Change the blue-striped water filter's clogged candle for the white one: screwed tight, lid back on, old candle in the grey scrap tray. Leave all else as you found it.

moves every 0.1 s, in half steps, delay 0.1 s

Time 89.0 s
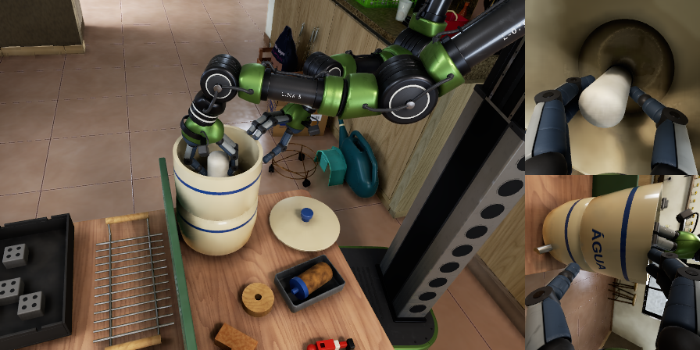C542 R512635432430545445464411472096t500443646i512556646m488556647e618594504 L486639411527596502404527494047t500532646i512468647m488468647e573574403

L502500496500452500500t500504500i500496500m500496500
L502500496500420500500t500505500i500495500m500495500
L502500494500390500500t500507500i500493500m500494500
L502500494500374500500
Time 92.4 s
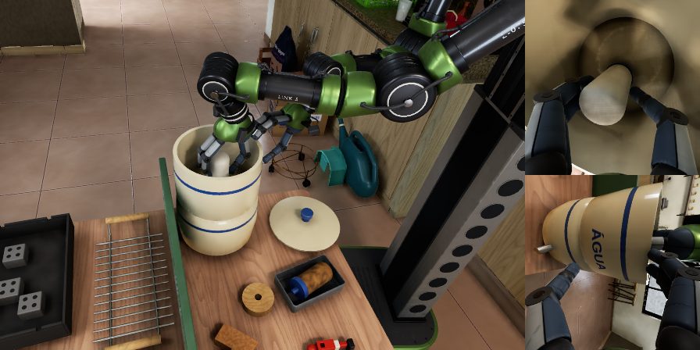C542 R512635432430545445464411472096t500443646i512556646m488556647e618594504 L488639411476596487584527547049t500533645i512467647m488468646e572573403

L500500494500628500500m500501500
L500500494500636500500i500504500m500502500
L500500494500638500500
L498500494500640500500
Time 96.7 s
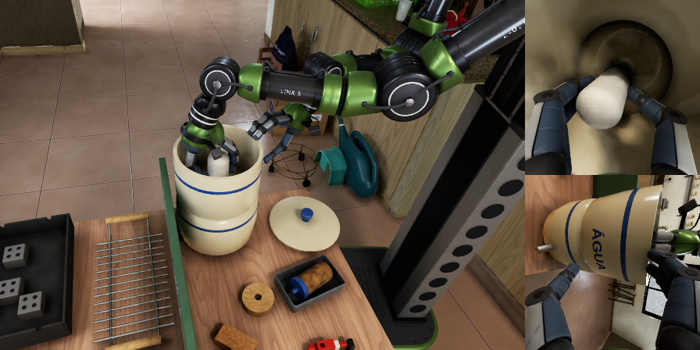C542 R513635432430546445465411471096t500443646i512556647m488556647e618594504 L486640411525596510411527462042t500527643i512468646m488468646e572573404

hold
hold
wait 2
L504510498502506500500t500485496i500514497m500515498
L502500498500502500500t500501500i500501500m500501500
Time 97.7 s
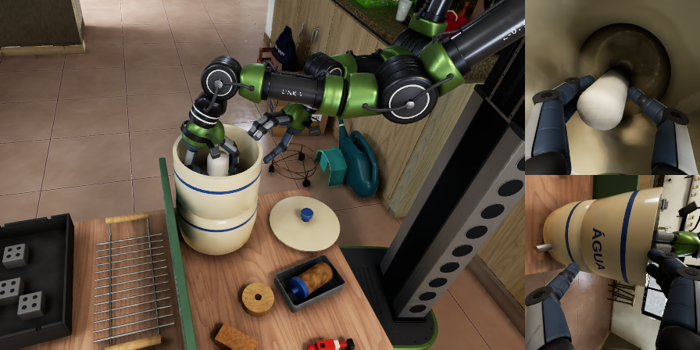C542 R513635432430545445465411471095t500443646i512556647m488555646e618594504 L486640411525597507410526466046t500529643i512467647m488465646e573574404

R502480504m500475500 L500428504502492500500t500512501m500492500
R502464504m500478500 L502404502502488498500t500509501m500495500
R504454504i500480499m500483500 L506384497502482502500t500505501i500498500m500499500
R510446505i500488499m500490500 L514380481501478508500m500501500
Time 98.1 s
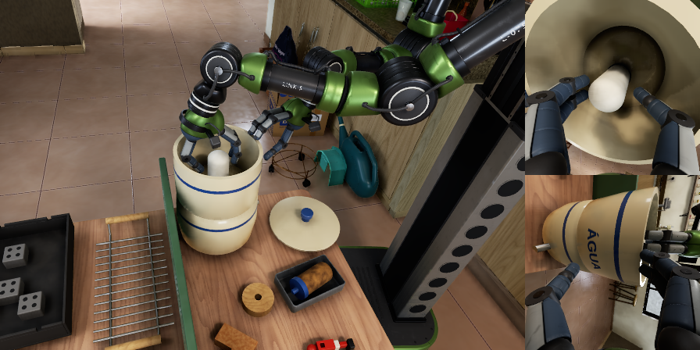C542 R512632431431548446462412470083t500443646i512543647m488543647e617594503 L486631410524597509411526463064t500540644i512460647m488458646e574574404

R521444512i500498500m500501500 L531398442496466524500
R535452519504498500500i500517501m500517500 L549422398493456540500
R556484523516486503500i500522501m500521500 L563448363488448549500
R573520520532470507500i500520500m500517499 L571460343486446553500
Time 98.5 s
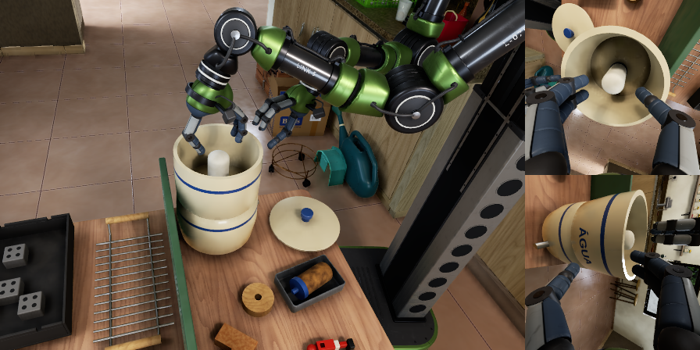C542 R515624433432550447461413469077t500443646i512536647m488539647e618594504 L488613404512599511416516448066t500542645i512459647m488458646e580579401

R580558509549448512500 L573468339486444547500
R581586497563434515500m500504499 L572472337487444541500
R575602486571424518500 L569474339487444535500
R574608480575420520500 L569476339489446531500
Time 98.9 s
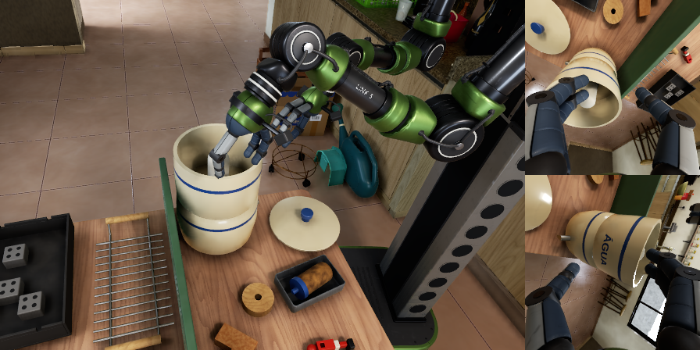C542 R527630435441559444476422443095t500443646i512555647m488555647e624594508 L500607378482598503435490425066t500542645i512459647m488458646e600589396

R572610478575418520500 L569476341490446525500
R574608476575416520500 L569476343492446523500
R572608476573416518500 L564478357492450519500
R572604476569416518500 L559480374493456515500
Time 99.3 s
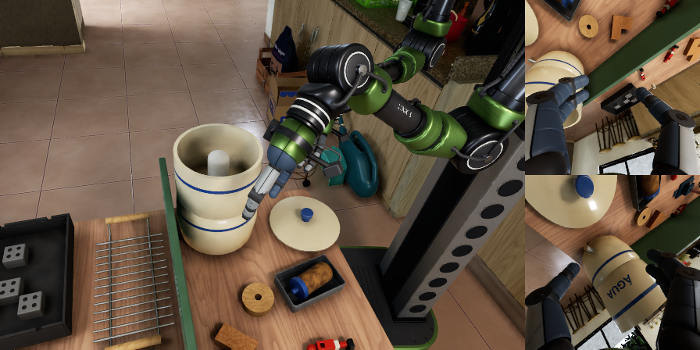C542 R539648432458576449518453414095t500443646i512555647m488556646e625594508 L510603352468594490463478410066t500542645i512459647m488458646e610592393

R564596479563424517500 L544484405495466512500
R556582483553432514500 L530488434495476508500
R541562487541450511500 L517494465
R531542492528464506500
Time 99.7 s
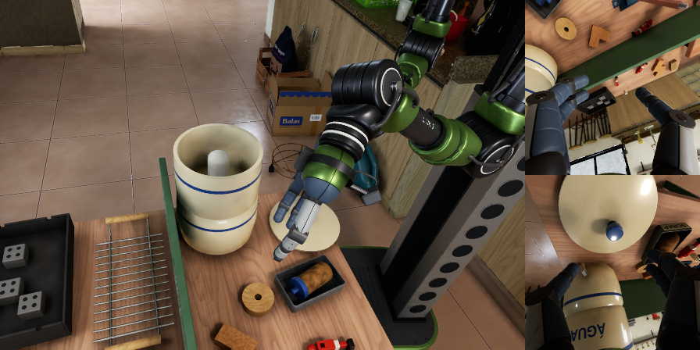C542 R550665428469588464559488420095t500443646i512555647m488556646e623594505 L519600333464591480485473405066t500542645i512459647m488458646e613592391

R518524495516480503500 L504498496
hold
hold
hold
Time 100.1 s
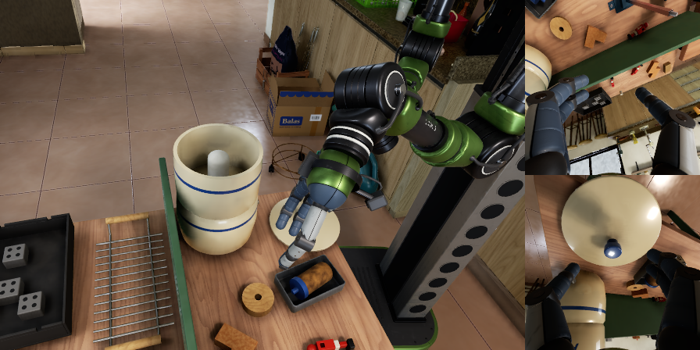C542 R554670427472592471572500430095t500443646i512555647m488556646e622594503 L519600331464591478488472405066t500542645i512459647m488458646e613592390

hold
hold
hold
L503498506
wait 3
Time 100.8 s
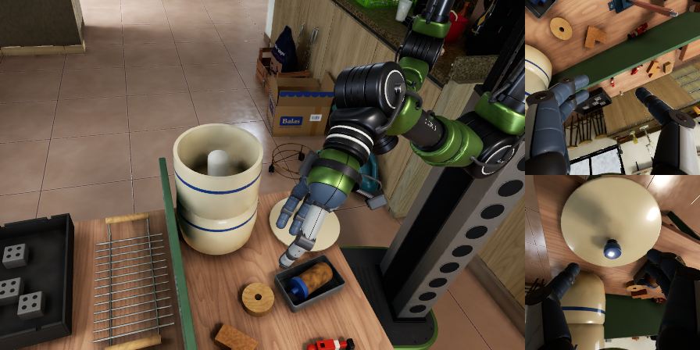C542 R554670427472592471572500430095t500443646i512555647m488556646e622594503 L519600332464591478488472405066t500542645i512459647m488458646e613592391

hold
R498514498t500508500i500493500m500491500
R493532493t500511500i500489500m500488500
R485552487498500502500t500511500i500489500m500488500
R483564483t500511500i500489500m500488500
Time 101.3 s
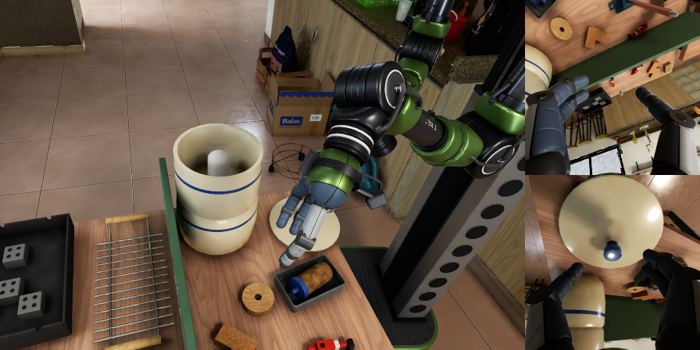C542 R553673427472592471572500430079t500451646i512548647m488547646e622594502 L519600332464591478488472405066t500542645i512459647m488458646e613592391

R483560483t500502500i500499500m500499500
R487548487t500509499i500493499m500493500
R493530493t500503500i500497500m500497500
Rt500505500i500495500m500495500
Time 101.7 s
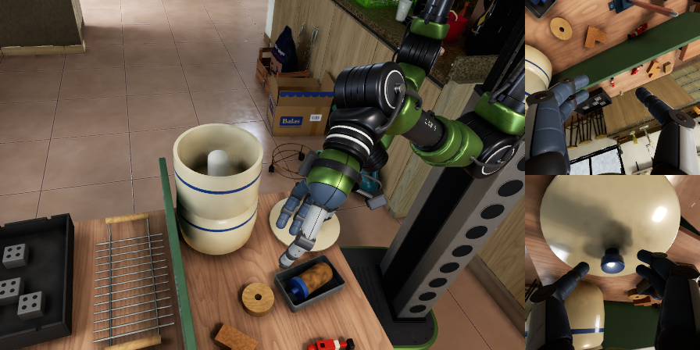C542 R550683424471591470572500430064t500460645i512541647m488540647e618593495 L519600332464591478488472405066t500542645i512459647m488458646e613592391

Rt500506500i500495500m500495500
Rt500519496i500486498m500486498
Rt500504500i500497500m500497500
Rt500495500i500502500m500503500
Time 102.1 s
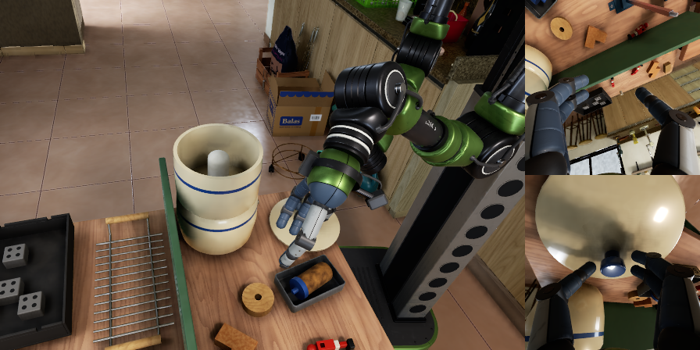C542 R550684424471591470572500430049t500468645i512534646m488533646e617593494 L519600332464591478488472405066t500542645i512459647m488458646e613592391

Rt500490502
hold
Rt500504500i500496500m500496500
Rt500512500i500488500m500488500
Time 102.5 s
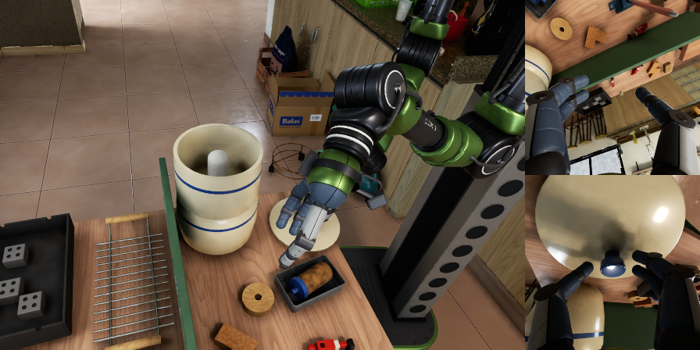C542 R550684423471591470572500430055t500464646i512536646m488536646e617593494 L519600332464591478488472405066t500542645i512459647m488458646e613592391

Rt500512500
Rt500512500i500488500m500488500
Rt500505500i500496500m500496500
Rt500507498i500496499m500496499
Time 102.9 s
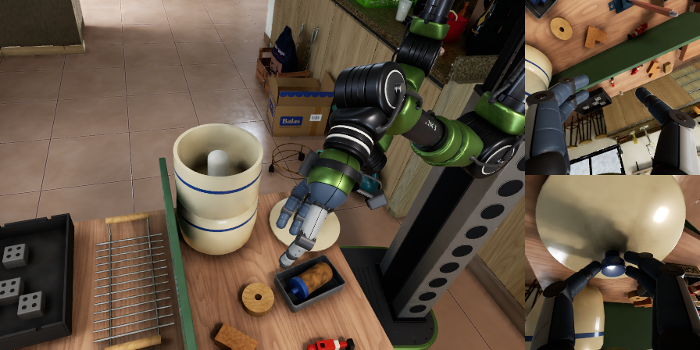C542 R550684423471591470572500430032t500475646i512524646m488524646e617593494 L519600332464591478488472405066t500542645i512459647m488458646e613592391

Rt500517493i500488496m500488496
Rt500528486i500479492m500479492
R502496500t500528485i500477491m500477491
R502482500t500529485i500475490m500475490
R502464500t500528486
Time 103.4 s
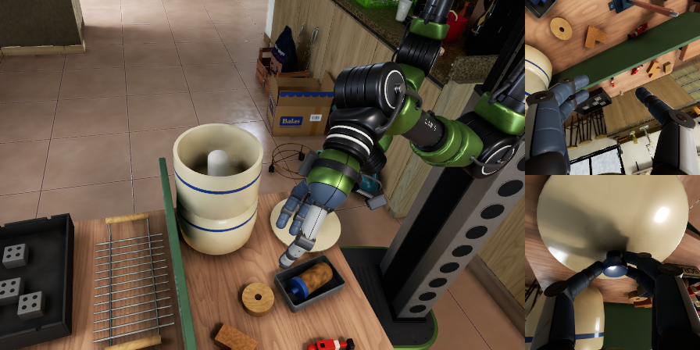C542 R550684423471591470572500430025t500480644i512522646m488523646e617593494 L519600332464591478488472405066t500542645i512459647m488458646e613592391

R502442502t500527487m500474490
R502424502
R504400502
R502380498500502502500
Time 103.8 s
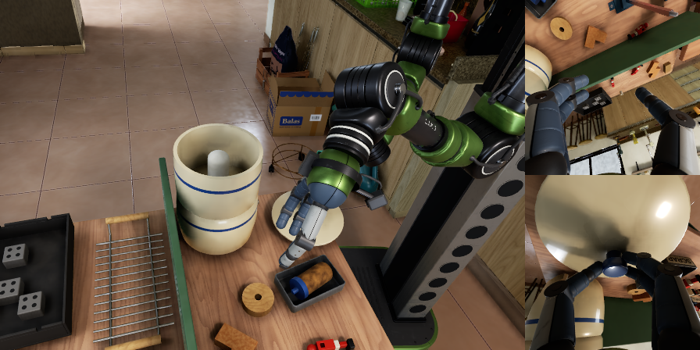C542 R550675423471591470572500430025t500480644i512521646m488523646e619593497 L519600332464591478488472405066t500542645i512459647m488458646e613592391

R502358498
R502344496498504502500
R500334496
R497330494498504502500
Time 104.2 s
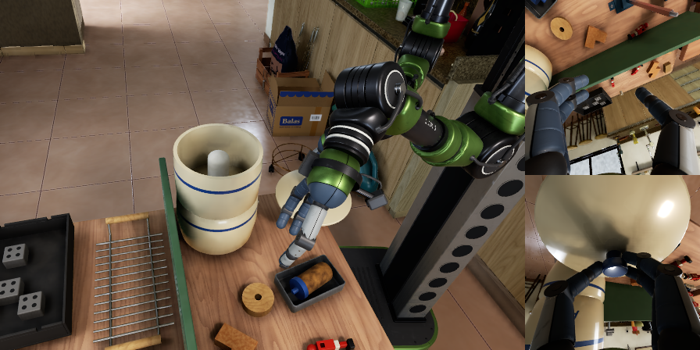C542 R550653423470591471571500429025t500480644i512521646m488523646e621594502 L519600332464591478488472405066t500542645i512459647m488458646e613592391

R489328493500504504500
R481330492500504504500
R461336489500506506500
R439348487498506506500
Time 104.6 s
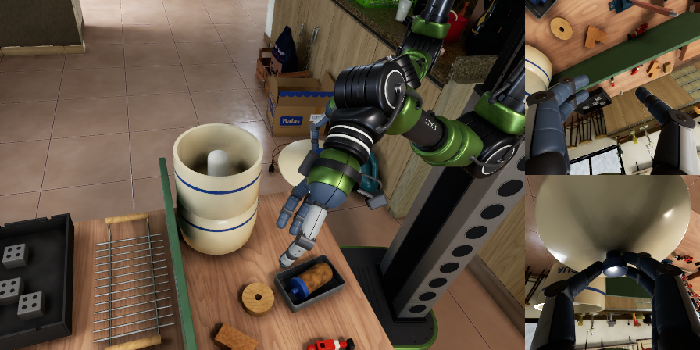C542 R548625422468590471569501428025t500480644i512521646m488523646e620594500 L519600332464591478488472405066t500542645i512459647m488458646e613592391

R407376482498508504500
R377406480500510500500
R355444478500510498500
R341470479500510496500
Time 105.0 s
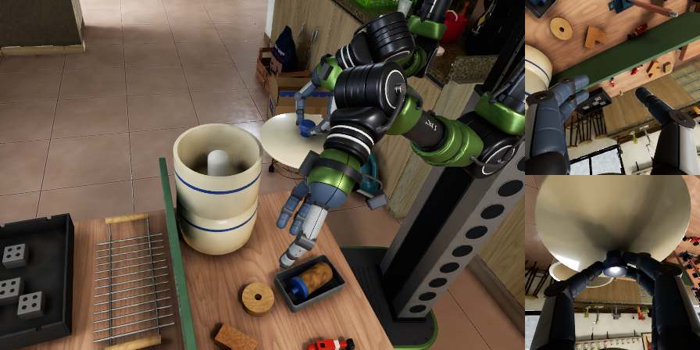C542 R532606418466590472566502425024t500480644i512521646m488523646e611591488 L519600332464591478488472405066t500542645i512459647m488458646e613592391

R337492481500510496500
R339502481500510498500
R353508484500510500500
R373510486500508500500
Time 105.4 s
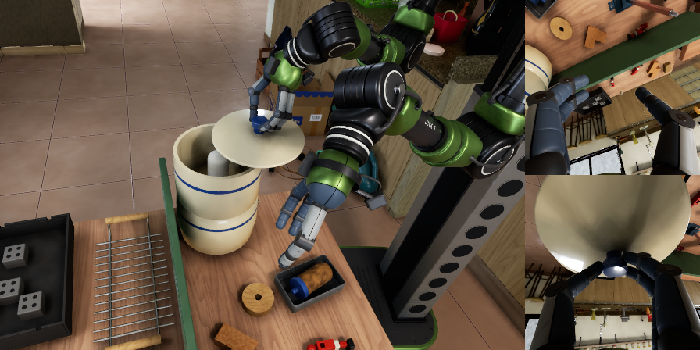C542 R505605414467591474562500421024t500480644i512521646m488523646e594582475 L519600332464591478488472405066t500542645i512459647m488458646e614592391

R404508490
R434506493498504502500 L504496502
R464502497
hold
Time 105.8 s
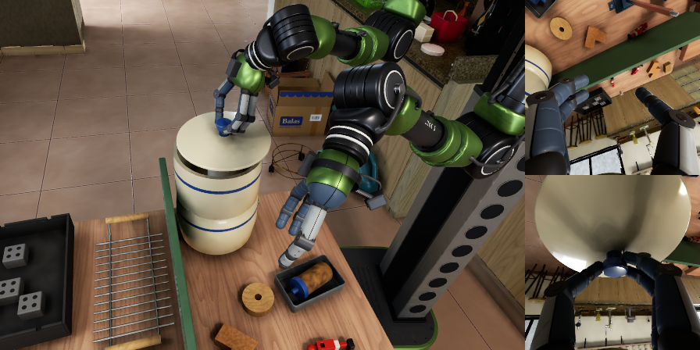C542 R489607412466591475559500419024t500480644i512521646m488523646e582574469 L519600332464591478488472405066t500542645i512459647m488458646e614592391

Rt500526488m500474489
R504496502500500500500
hold
hold
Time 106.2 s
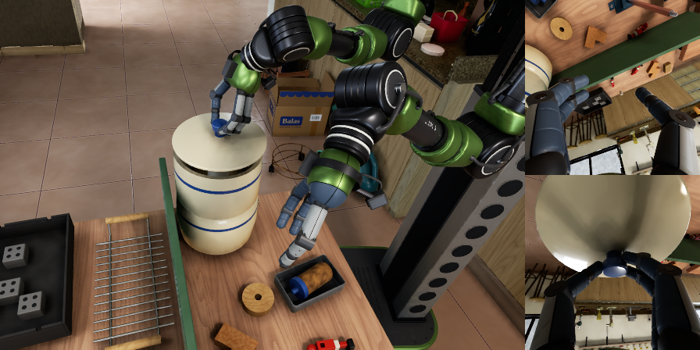C542 R488607411466591475559500419024t500480644i512521646m488522646e581573468 L519600332464591478488472405066t500542645i512459647m488458646e614592391

R502510506498500504500
R501524508496500506500
R501534508496500506500
R502534506496500506500
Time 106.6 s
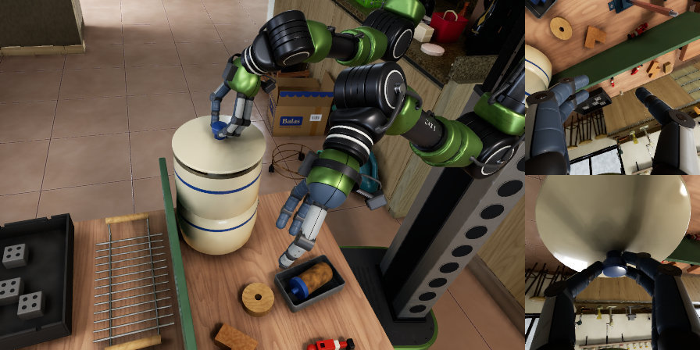C542 R488609412465590475559500419024t500480644i512521646m488522646e582574469 L519600332464591478488472405066t500542645i512459647m488458646e614592391

R503532506
R504526504
R504516502
hold
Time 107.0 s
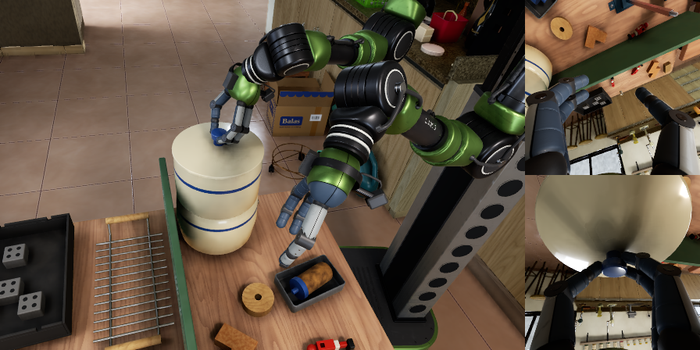C542 R488615413462589473559500419024t500480644i512520646m488522645e583575471 L519599332464591478488472405066t500542645i512459647m488458646e614592391

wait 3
R502506500t500514495i500488496m500487496
R502504500t500499500i500499500m500499500
R502502500t500499500i500501500m500501500
R504498502t500498500i500503500m500503500
R508486505t500498500i500504500m500504500
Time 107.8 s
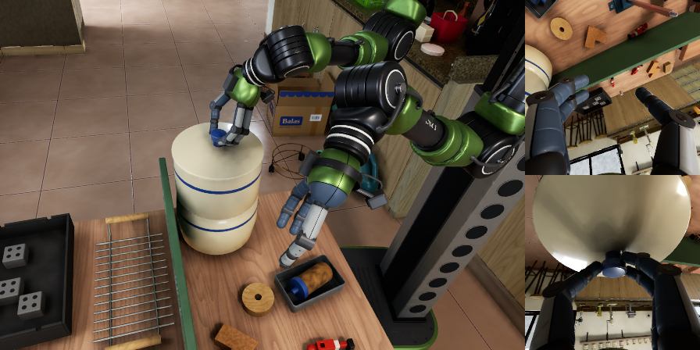C542 R487615412462589473559501419028t500477644i512521646m488523646e583575470 L519600332464591478488472405066t500542645i512459647m488458646e613592391

R513470509t500492500i500510500m500509500
R525446518t500481501i500519501m500517501
R540428527t500482501i500518501m500516501
R555418539
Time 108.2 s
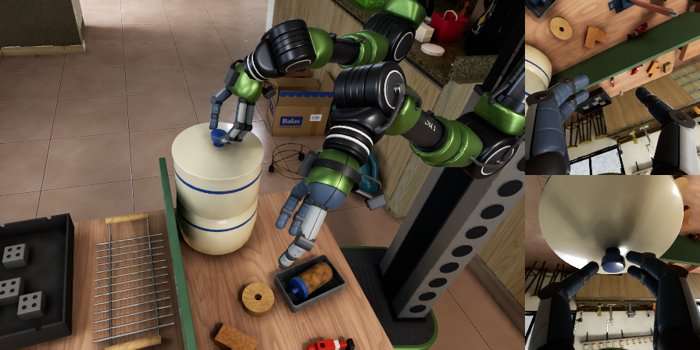C542 R489611413463589473559500419045t500469645i512530646m488531646e584576471 L519600331464591478488472405066t500542645i512459647m488458646e614592391

R566414548
R572422552
R568430550
R557448539m500501500
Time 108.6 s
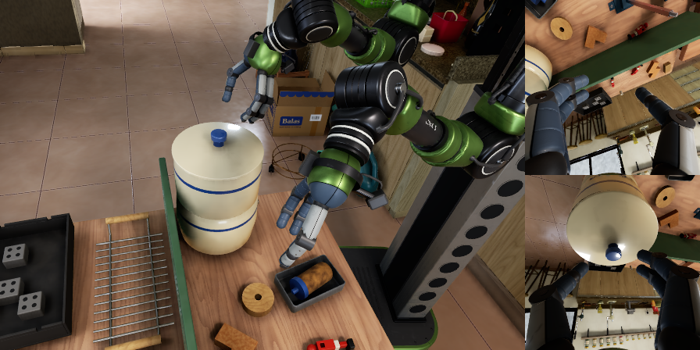C542 R498598420462589473559500419069t500456645i512542647m488542647e589580475 L519600332464591478488472405066t500542645i512459647m488458646e614592391

R542464528
R525480516
hold
hold
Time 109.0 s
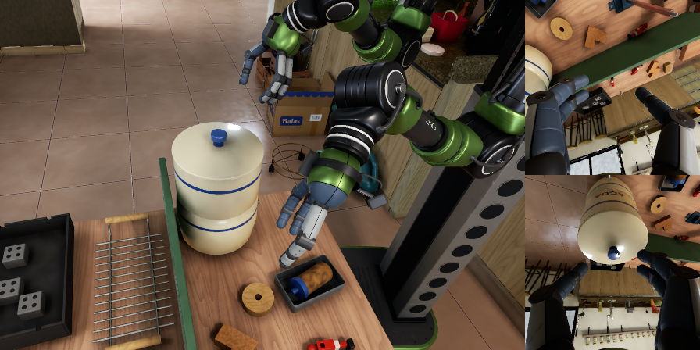C542 R506591425463589473559500419069t500456645i512543647m488543647e593583478 L519600332464591478488472405066t500542645i512459647m488458646e613592391

R502498504
hold
hold
hold
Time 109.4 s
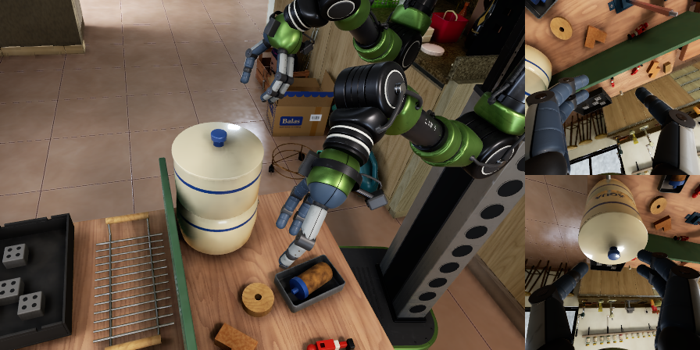C542 R506591425463589473559500419069t500456645i512543647m488543647e593583478 L519600332464591478488472405066t500542645i512459647m488458646e613592391

hold
R502498504
hold
hold
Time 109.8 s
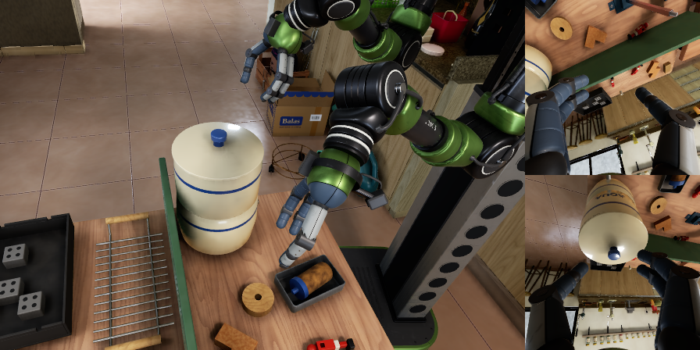C542 R506591425463589473559500419069t500456645i512543647m488543647e593583478 L519600332464591478488472405066t500542645i512459647m488458646e614592391

hold
hold
R504498502
done
